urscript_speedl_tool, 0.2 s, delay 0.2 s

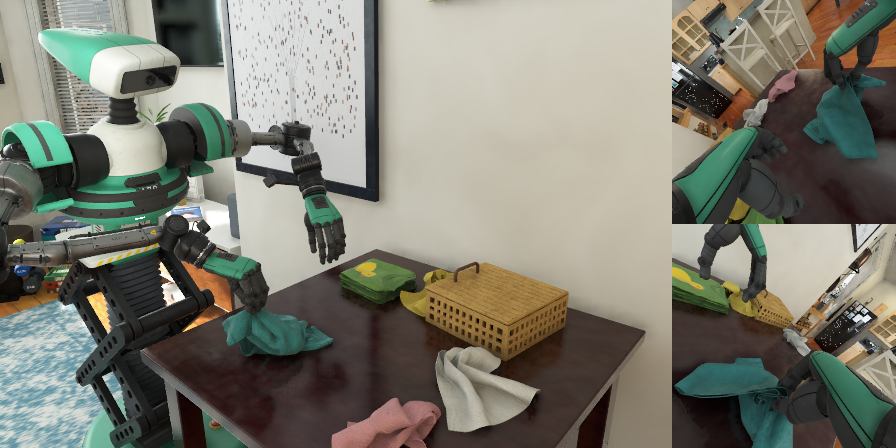R -184 502 988, 26 96 -4, 96 -26 -10, 2, tips 16 35 125, 22 52 126, 6 53 126, -12 47 122, -28 49 110. L -53 462 1167, 1 100 -2, -38 2 92, 62, tips 15 -8 124, 21 -85 126, 4 -86 125, -12 -85 122, -27 -89 109. Camera 1352, -1 32 95, 100 3 0

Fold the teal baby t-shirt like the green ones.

speedl(in_tool([0.000, 0.000, 0.000, 0.00, 0.00, 0.00]), a=5) # right
rq_move(255) # right
set_thumb([0.000, 0.000, 0.000]) # right
set_index([0.000, 0.000, 0.000]) # right
set_middle([0.000, 0.000, 0.000]) # right
set_ring([0.000, 0.000, 0.000]) # right
set_little([0.000, 0.000, 0.000]) # right
speedl(in_tool([0.078, 0.028, 0.048, 0.07, 0.01, 0.04]), a=5) # left
rq_move(128) # left
set_thumb([0.000, 0.007, 0.000]) # left
set_index([0.000, 0.000, 0.000]) # left
set_middle([0.000, -0.002, 0.000]) # left
set_ring([0.000, 0.002, 0.000]) # left
set_little([0.000, 0.001, 0.001]) # left
